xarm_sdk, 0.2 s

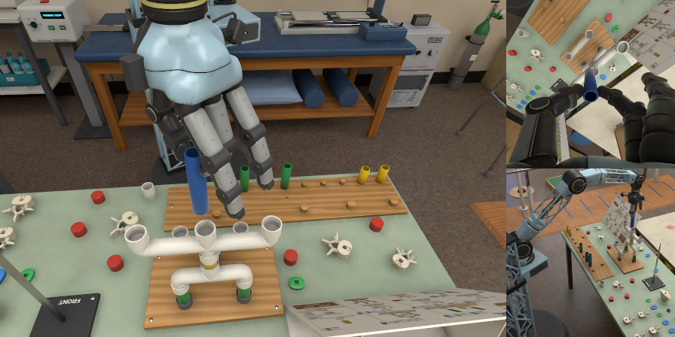R 852 -269 1153, 1 -1 -100, 93 38 0, 21, tips 0 -23 176, 30 95 176, 0 21 178, -30 97 176. Base. Camera 1156 -356 1421, -63 37 -69, 49 87 2
arm.set_servo_cartesian([851.9, -268.5, 1152.5, 179.9, 0.6, 112.0])
arm.set_gripper_position(117)
arm.move_thumb(0.0, -23.5, 175.7)
arm.move_index(30.3, 95.2, 176.0)
arm.move_middle(0.0, 20.8, 178.0)
arm.move_ring(-30.3, 97.0, 175.8)
base.move(0.0, 0.0, 0.0)

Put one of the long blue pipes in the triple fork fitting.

arm.set_servo_cartesian([864.7, -271.9, 1143.3, 179.6, 0.9, 112.1])
arm.set_gripper_position(37)
arm.move_thumb(0.0, -12.1, 171.9)
arm.move_index(30.3, 95.0, 176.1)
arm.move_middle(0.0, 3.8, 171.9)
arm.move_ring(-30.3, 96.7, 175.9)
base.move(0.2, 0.0, 0.0)
